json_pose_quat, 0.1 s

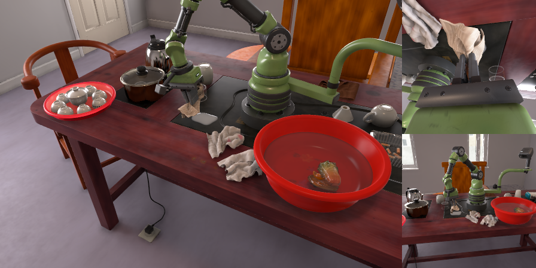R 203 -156 100, -15 15 -98, 23 -96 -19, 4. Camera 784 471 593, -56 -57 -60, -69 72 -4
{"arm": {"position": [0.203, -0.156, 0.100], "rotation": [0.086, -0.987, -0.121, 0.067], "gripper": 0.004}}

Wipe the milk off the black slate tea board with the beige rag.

{"arm": {"position": [0.163, -0.154, 0.091], "rotation": [0.101, -0.984, -0.121, 0.082], "gripper": 0.000}}
